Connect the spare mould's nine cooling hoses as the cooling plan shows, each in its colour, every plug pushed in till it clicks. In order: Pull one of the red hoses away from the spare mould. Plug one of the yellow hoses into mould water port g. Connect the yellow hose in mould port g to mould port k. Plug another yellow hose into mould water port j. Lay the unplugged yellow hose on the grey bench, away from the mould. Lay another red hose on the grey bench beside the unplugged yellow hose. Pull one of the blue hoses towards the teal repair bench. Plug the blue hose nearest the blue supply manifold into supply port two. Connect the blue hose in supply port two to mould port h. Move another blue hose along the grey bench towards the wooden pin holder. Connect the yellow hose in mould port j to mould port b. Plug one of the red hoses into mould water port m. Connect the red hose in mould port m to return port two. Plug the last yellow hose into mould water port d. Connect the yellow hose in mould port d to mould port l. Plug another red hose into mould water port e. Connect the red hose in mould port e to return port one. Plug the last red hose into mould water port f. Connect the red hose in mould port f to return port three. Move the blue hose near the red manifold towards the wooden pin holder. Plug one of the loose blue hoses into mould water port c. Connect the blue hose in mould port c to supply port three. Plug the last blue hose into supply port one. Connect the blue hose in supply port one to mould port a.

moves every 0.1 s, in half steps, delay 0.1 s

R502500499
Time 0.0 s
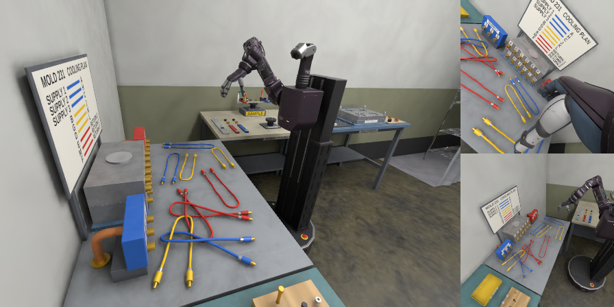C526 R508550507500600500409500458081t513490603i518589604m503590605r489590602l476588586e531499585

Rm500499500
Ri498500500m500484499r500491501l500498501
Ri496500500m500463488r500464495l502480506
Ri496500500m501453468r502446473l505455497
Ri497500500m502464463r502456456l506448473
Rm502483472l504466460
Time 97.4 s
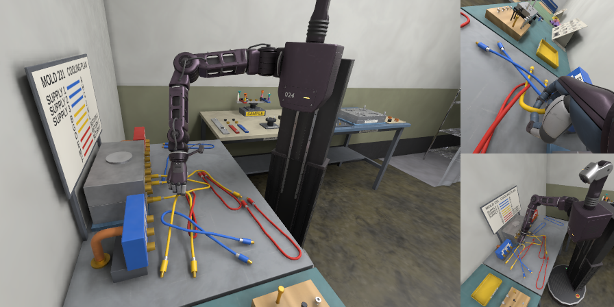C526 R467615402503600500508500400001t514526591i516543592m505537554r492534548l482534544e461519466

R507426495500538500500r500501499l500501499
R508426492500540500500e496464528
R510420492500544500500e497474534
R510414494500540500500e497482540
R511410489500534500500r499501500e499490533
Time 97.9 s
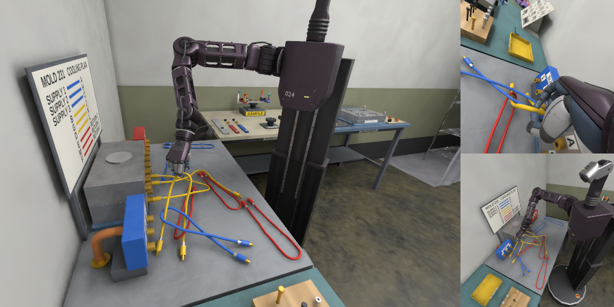C526 R468595401503600499471500404002t514526590i516543592m505537553r492536547l482535543e460507473

R509418470502522499500e500492506
R508434451e503486475
R507442449e505476465
R505440461
R505432481
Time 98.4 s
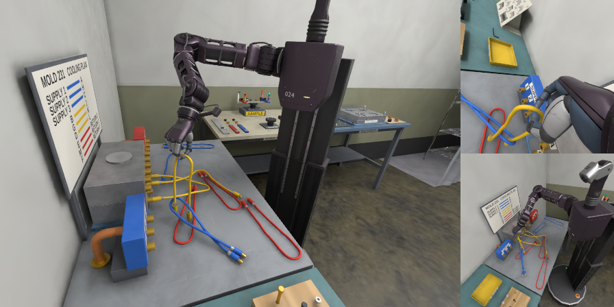C526 R469575393504600499456500410001t515526590i516543592m505537553r491536547l482535543e460503473

R504422494
R503430501
R503450501
R502474499
R504490498
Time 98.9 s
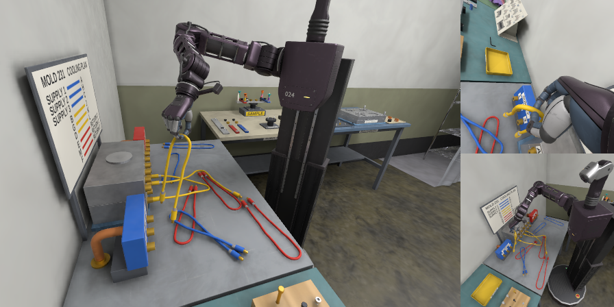C526 R470559390503600499456500410001t515527590i516543592m505537553r491536547l482535543e461495475

hold
hold
R503498501
hold
hold
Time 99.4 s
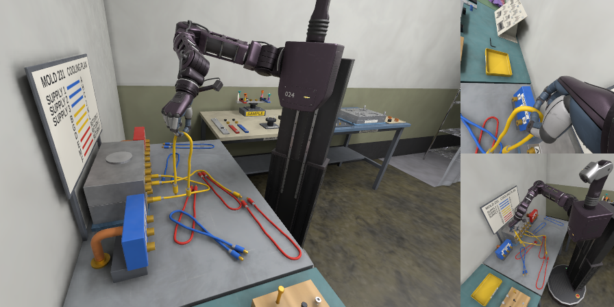C526 R470557390503600499456500410001t515527590i516543592m505537553r491536547l482535543e461495475

hold
hold
hold
hold
hold
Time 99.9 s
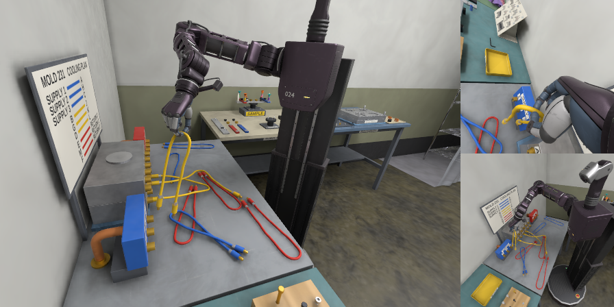C526 R470557390503600499456500410001t515527590i516543592m505537553r491536547l482535543e461495475

hold
hold
hold
hold
hold
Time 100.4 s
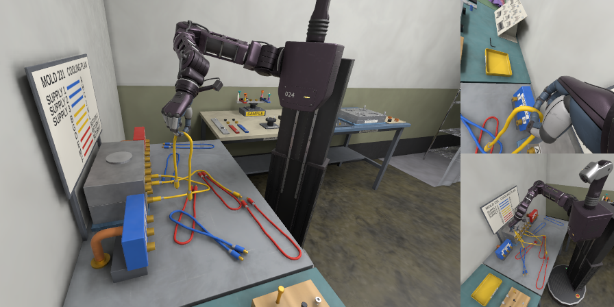C526 R470557390503600499456500410001t515526590i516543592m505537553r491536547l482535543e461495475

hold
hold
hold
hold
hold
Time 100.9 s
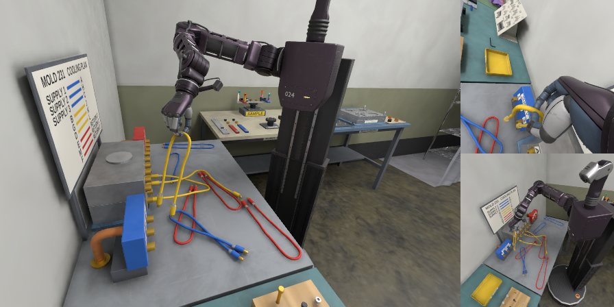C526 R470557390503600499456500410001t515527590i516543592m505537553r491536547l482535543e461495475

hold
hold
hold
hold
hold
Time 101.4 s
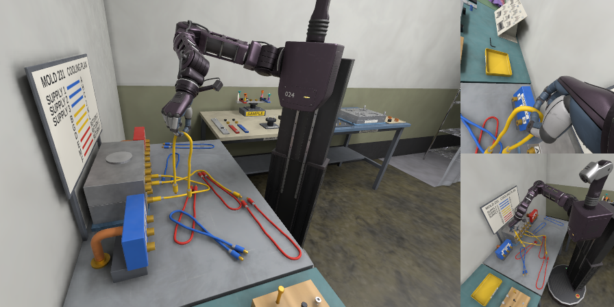C526 R470557390503600499456500410001t515527590i516543592m505537553r491536547l482535543e461495475

hold
hold
hold
hold
hold
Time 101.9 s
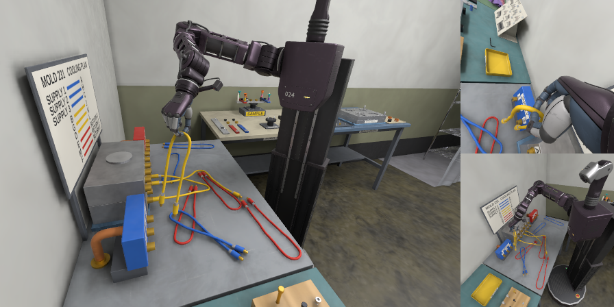C526 R470557390503600499456500410001t515527590i516543592m505537553r491536547l482535543e461495475

hold
hold
hold
hold
hold
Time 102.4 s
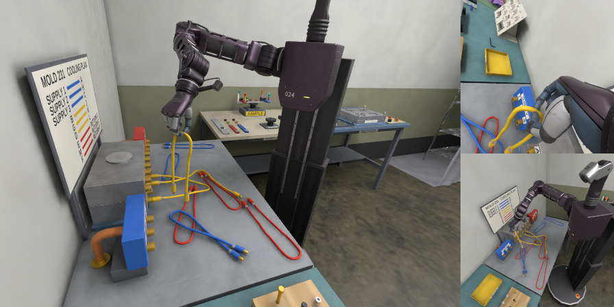C526 R470557390503600499456500410001t515527590i516543592m505537553r491536547l482535543e461495475

hold
hold
hold
hold
hold
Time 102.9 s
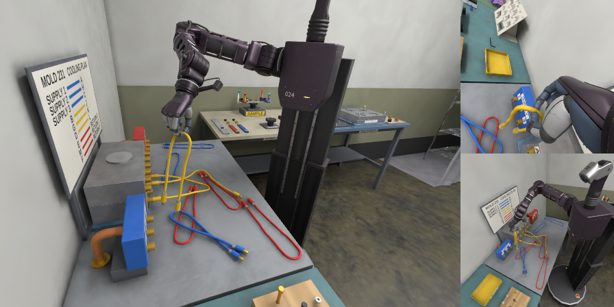C526 R470557390503600499456500410001t515527590i516543592m505537553r491536547l482535543e461495475

hold
hold
hold
hold
hold
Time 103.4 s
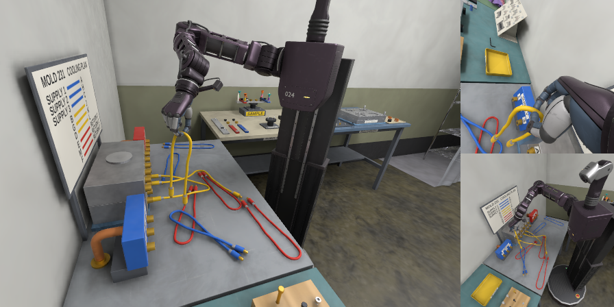C526 R470557390503600499456500410001t515527590i516543592m505537553r491536547l482535543e461495475

hold
hold
hold
hold
hold
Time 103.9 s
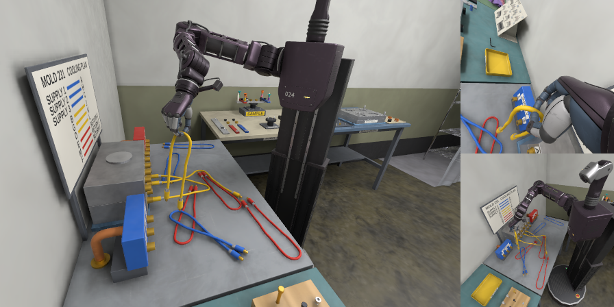C526 R470557390503600499456500410001t515527590i516543592m505537553r491536547l482535543e461495475

hold
hold
hold
hold
hold
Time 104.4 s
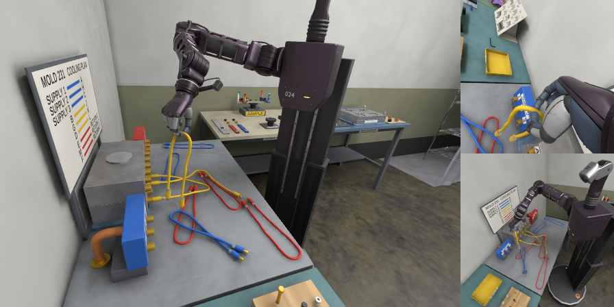C526 R470557390503600499456500410001t515527590i516543592m505537553r491536547l482535543e461495475

hold
hold
hold
hold
hold
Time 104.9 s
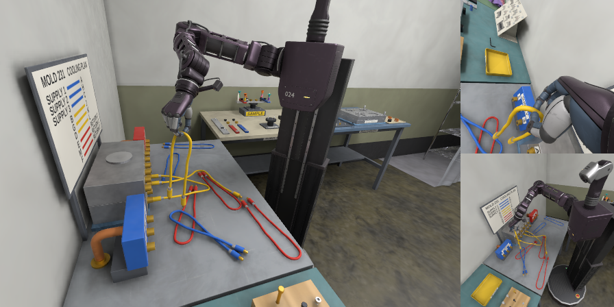C526 R470557390503600499456500410001t515527590i516543592m505537553r491536547l482535543e461495475

hold
hold
hold
hold
hold
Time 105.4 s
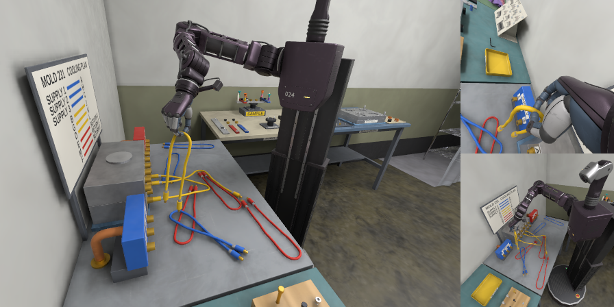C526 R470557390503600499456500410001t515527590i516543592m505537553r491536547l482535543e461495475

hold
hold
hold
hold
hold
